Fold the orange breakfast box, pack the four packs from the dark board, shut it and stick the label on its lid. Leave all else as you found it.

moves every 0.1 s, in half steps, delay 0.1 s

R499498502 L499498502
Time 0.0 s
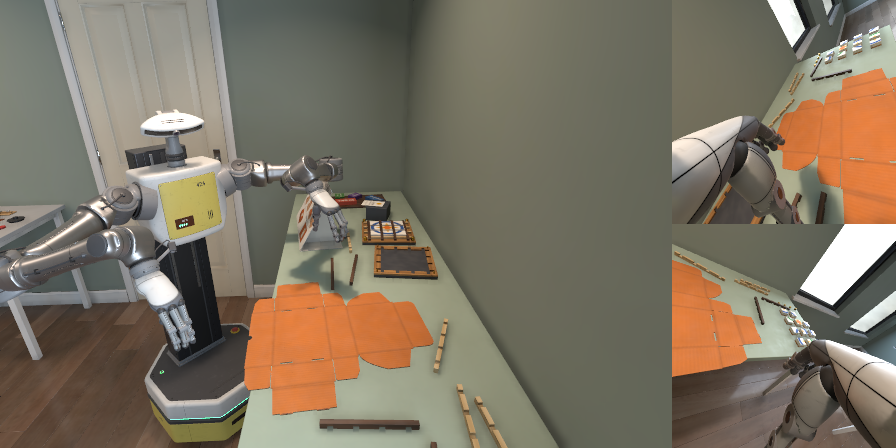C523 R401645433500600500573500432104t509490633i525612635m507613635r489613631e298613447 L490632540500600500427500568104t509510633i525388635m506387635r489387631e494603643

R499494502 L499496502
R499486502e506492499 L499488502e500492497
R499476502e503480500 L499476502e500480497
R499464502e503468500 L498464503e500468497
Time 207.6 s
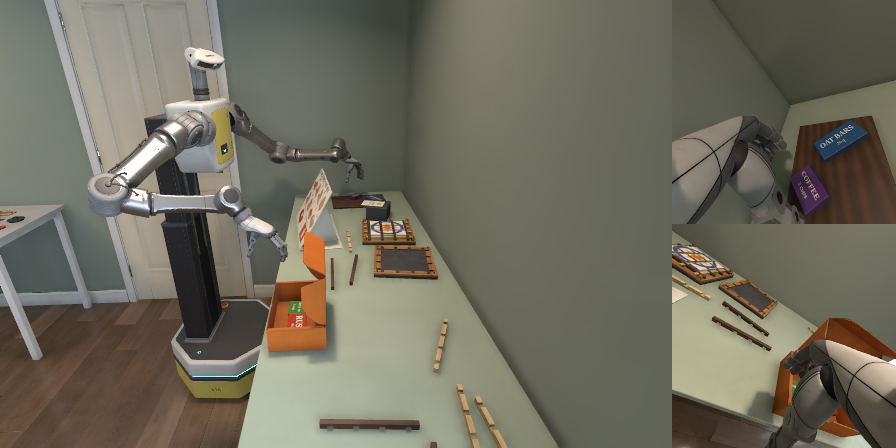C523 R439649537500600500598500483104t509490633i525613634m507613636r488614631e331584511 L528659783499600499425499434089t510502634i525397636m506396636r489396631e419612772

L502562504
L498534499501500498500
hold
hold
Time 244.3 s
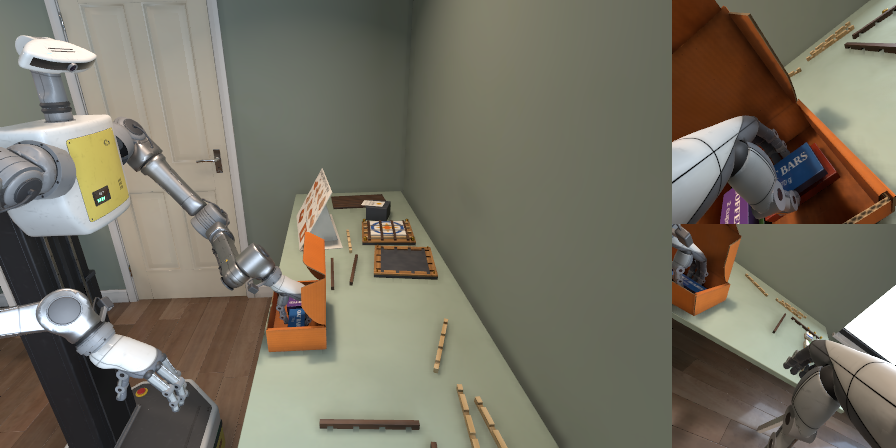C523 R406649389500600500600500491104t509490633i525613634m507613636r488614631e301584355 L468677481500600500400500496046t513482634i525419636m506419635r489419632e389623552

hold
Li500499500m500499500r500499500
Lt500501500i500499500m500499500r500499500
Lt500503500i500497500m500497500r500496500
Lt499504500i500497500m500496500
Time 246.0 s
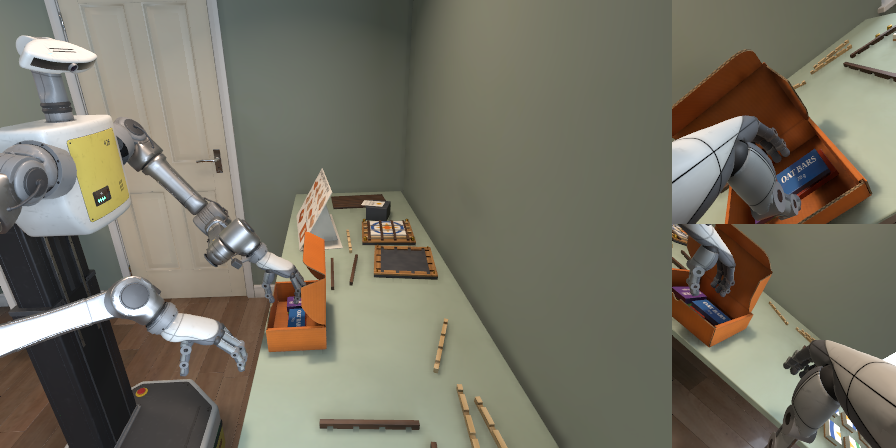C523 R434649412507600502598492518104t509490633i525613634m507613636r488614631e332598357 L455655481501600500400501496055t513485634i525414636m506414636r488413632e387625556

R549496545502486494500 L443442521e494506515
R528498527501492496500 L467442526e507494515
L481450523
L491470513
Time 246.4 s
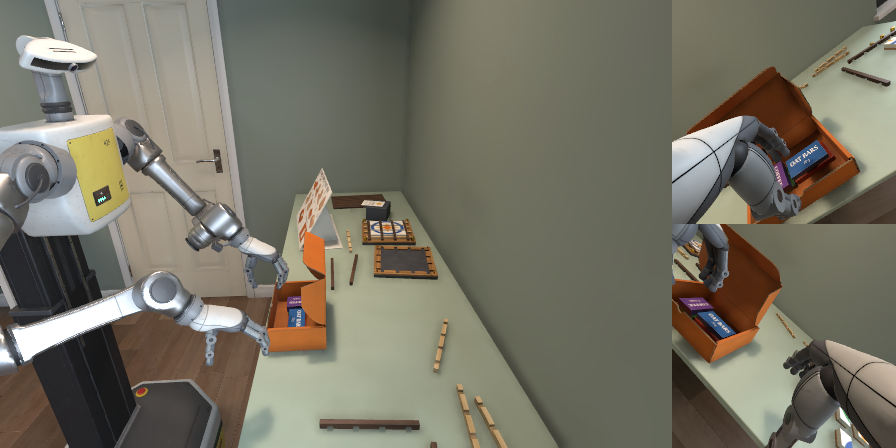C523 R442649418510599502596490525104t509490633i525613634m507613636r488614631e339601360 L447645485501600499400501496055t513485634i525414636m506414635r488413632e386626559

hold
hold
hold
hold
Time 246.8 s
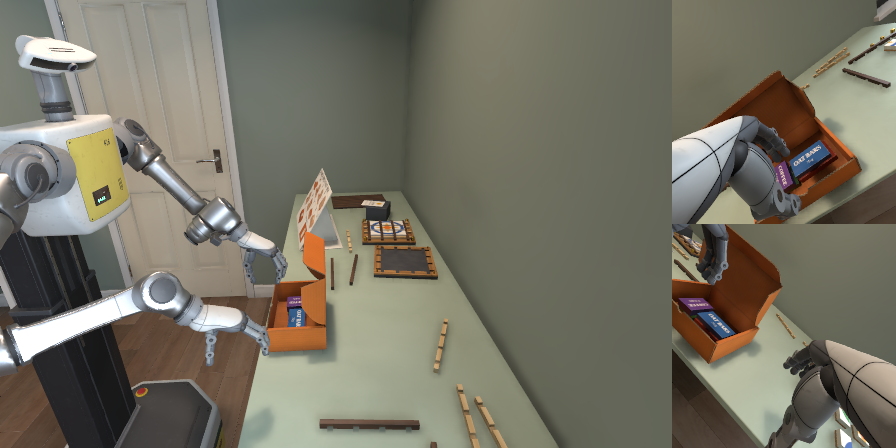C523 R442649418510599502596490525104t509490633i525613634m507613636r488614631e339601360 L447643486500600500400500496055t513485634i525414636m506414635r488413632e387625560

L498498503
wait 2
R501500506t500502501i500498501r500499500 L499494504i500501500m500501500
R515506520507498497500t501506501i500493501m500496500r500496500 L504474512501502496500t501496500i500504500m500504500r500504500
R534512539515498496500t501510501i500489501m500493500r500493500 L509446521500504490500t501495500i500505500m500505500r500505500e523482519
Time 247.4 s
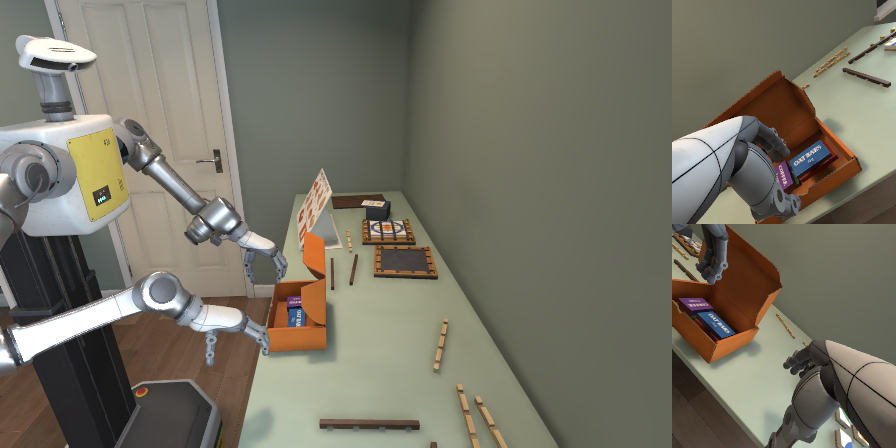C523 R442649418510599502596490525104t509490633i525613635m507613636r488613631e339601360 L447643486500600500400500496055t513485634i525414636m506414636r488413632e387625560

R555518561523498495500t502510500i500489500m500490500r500491500 L519412533499508484500t501495500i500506500m500505500r500505500e556448552
R571524577527498492500i500490500m500490500r500490500 L526390540499508480500t501496500i500505500m500505500r500505500e576422569
R576530586531498490500i500490500m500489500r500489500 L533388540499508480500t501496500m500504500r500504500e566424556
R574532586535498488500t500502499i500490500m500489500r500489500 L542400534500506483500t501496500e546442532
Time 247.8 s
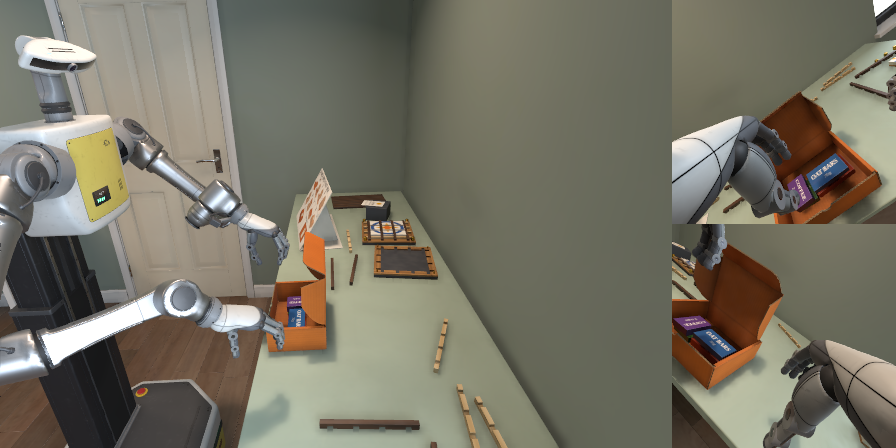C523 R452653429513598517596483524082t511503635i525598636m506602636r488603631e347610367 L451627491511599500401511500042t514479634i525421636m506420635r488420632e396616569

R557536582538502485500t501505500i500490500m500489500r500489500 L562426517i500503499e539450508
R541540573537506482500t501509500i500496500m500490500r500490500 L584454503500498497500t501490498i499507498m500504499e537452489
R528538561533510484500t502510500i500496500m500495500r500495500 L606480492500494503500t500501500i499500500m500501500e538452471
R520530548526508487500t502511500i500496500m500495500r500495500 L617492487501492506500t500502501i500497501m500499500e539450459
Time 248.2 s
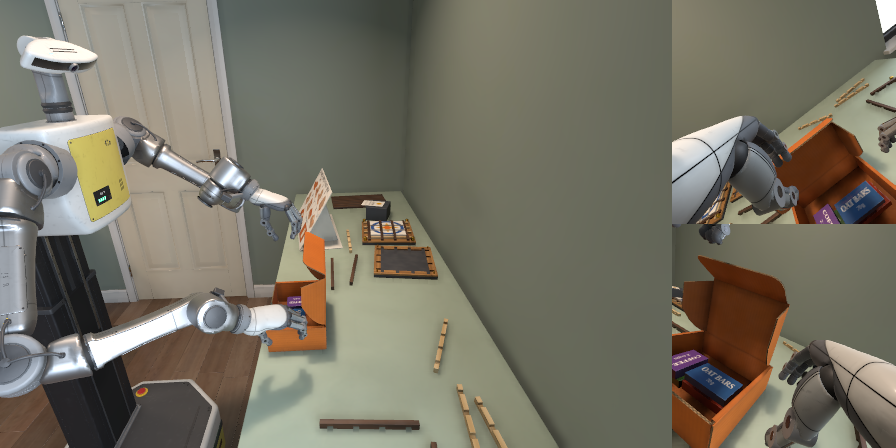C523 R467662448523587543593467516062t512509634i525587636m506587636r488587631e351627386 L467611495517598499402517502029t515472633i525427634m506425635r488422632e406603570

R509518529516506492500t500504500i500495499m500497499 L611500485500492507500t499504501e535452454
Rt501517498i499488498m500492498 L590504488498492506500m500499500e527458458
Rt500501500i501500500m500499500 L553514494498496506500
R496496502500500500500t500503500i500501501m500500501 L521520498499498509500
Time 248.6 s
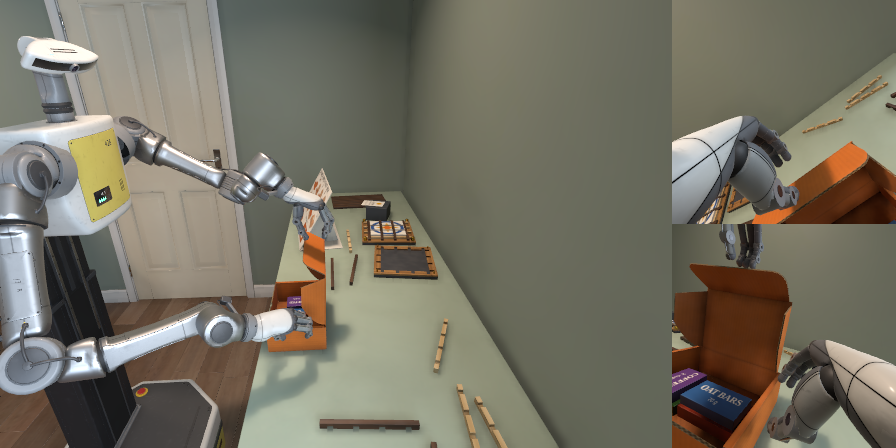C523 R469665454529582550592462509040t514523633i524577634m506580634r488584631e350631392 L488612492511599501401511496036t514476634i525423636m506423635r488422632e412594562

Rt499495501i500506501m500503501 L504518501
hold
hold
hold
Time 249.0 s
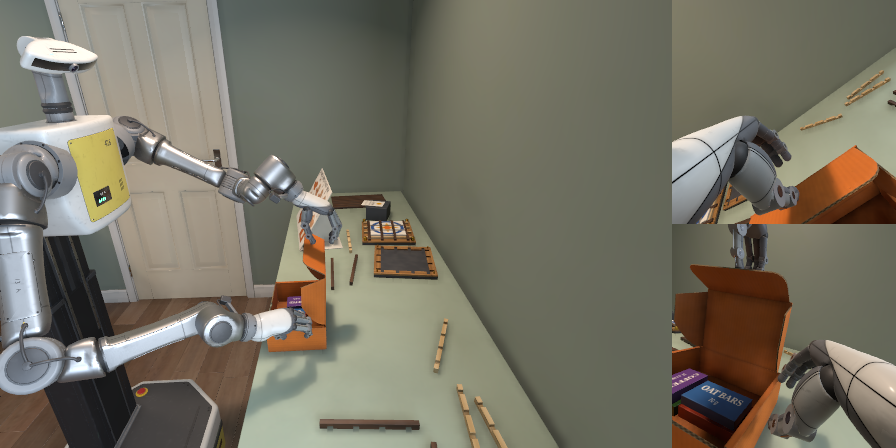C523 R469665454528582550592462509048t513519634i525583636m506583635r488584631e350631392 L489615492508600500400508496036t514476634i525423636m506423635r488422632e412595561

R497510515
R496520527
R496526527
R498524513 L498502503499500502500
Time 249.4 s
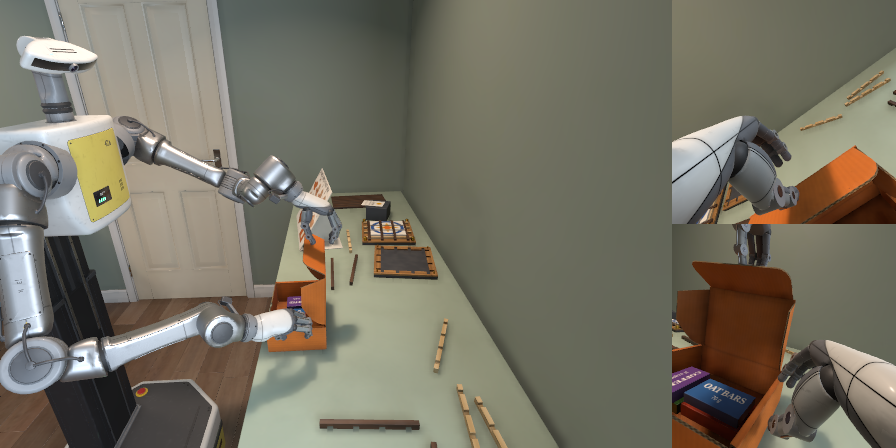C523 R469667457528581551592462509048t513519634i524583636m506583635r488584631e350634395 L489615491508600500400508496036t514476634i525423636m506423635r488422632e412595561

R498516503 L494518501500500507500
Ri500499500 L493536500500500514500
L494548501498500520500
Ri499497500 L498552503498500523500
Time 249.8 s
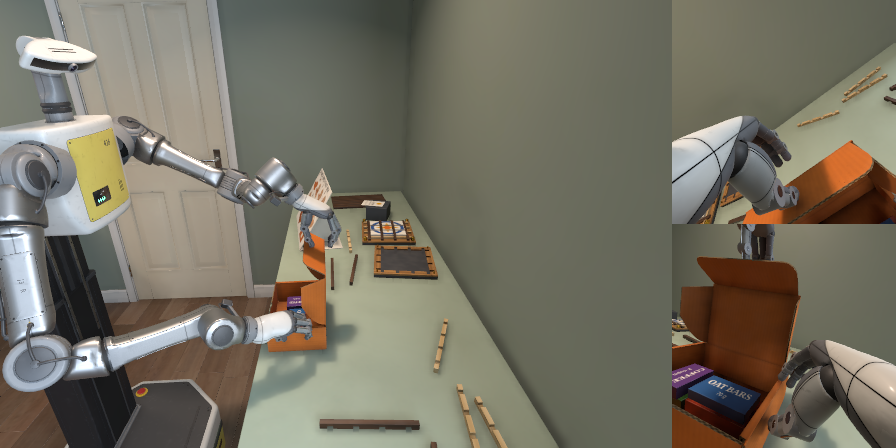C523 R468669457529581551592461509049t513519634i526585635m506583635r488584631e350634396 L488620491501600500400501496036t514475634i525423636m506423635r488422632e412596559

Ri499497500 L492546504500500517500
Ri499497500 L482538502
Ri498496500 L466532500500500493500
L452528503499500480500
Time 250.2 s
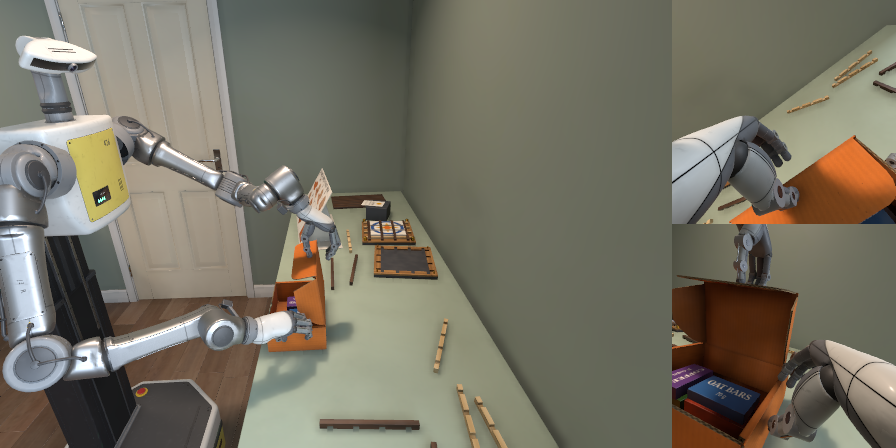C523 R469669457530581551592461509049t513519634i526585635m506583635r488584631e350634396 L486627491491600500401491496037t514477634i525423636m506423635r488422632e411597558

L438528500500500468500e461558541
Ri498495500 L433532501502500462500t500498500
L431538500502500462500
Ri499494500 L434544500503500465500
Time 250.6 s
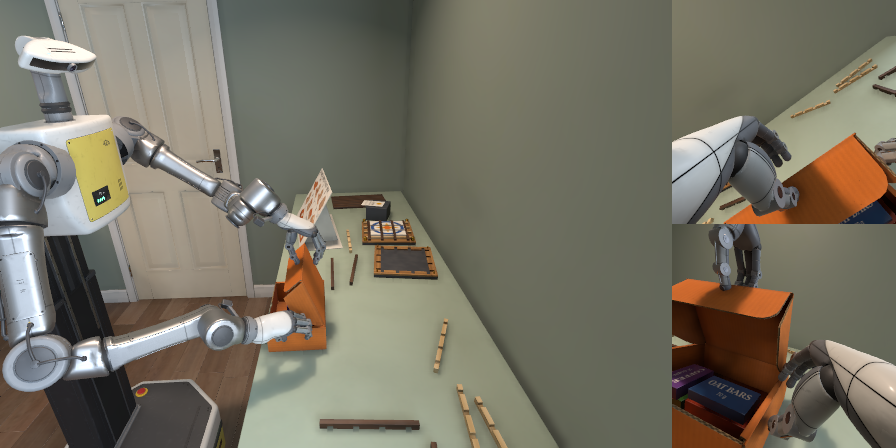C523 R469669457530581551591461509049t513519634i525585636m506583635r488584631e350634396 L475632491510600500401510496037t514476634i525423636m506423635r488422632e404608565

L438546498501500467500
L441554497500500468500
L445558498500500468500t500498500m500501500r500502500e452542523
Ri498495499 L447570499502502470500t500494499i499508499m500505499r500502499e453538521
